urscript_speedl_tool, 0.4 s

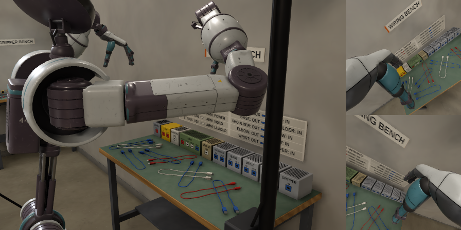R 228 181 1356, 0 100 0, 86 0 50, 119, tips 21 -14 152, 30 130 154, 6 130 155. L -284 177 1661, 0 100 0, -87 0 -50, 119, tips 21 14 152, 30 -130 154, 6 -130 154. Base. Camera 739, 0 27 96, 100 2 0

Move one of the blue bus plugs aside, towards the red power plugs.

speedl(in_tool([0.001, 0.001, 0.000, 0.00, 0.00, 0.00]), a=5) # right
rq_move(0) # right
set_thumb([0.000, 0.000, 0.000]) # right
set_index([0.000, 0.000, 0.000]) # right
set_middle([0.000, 0.000, 0.000]) # right
speedl(in_tool([0.000, 0.000, 0.000, 0.00, 0.00, 0.00]), a=5) # left
rq_move(0) # left
set_thumb([0.000, 0.000, 0.000]) # left
set_index([0.000, 0.000, 0.000]) # left
set_middle([0.000, 0.000, 0.000]) # left
set_base([0.036, 0.148, 0.069])
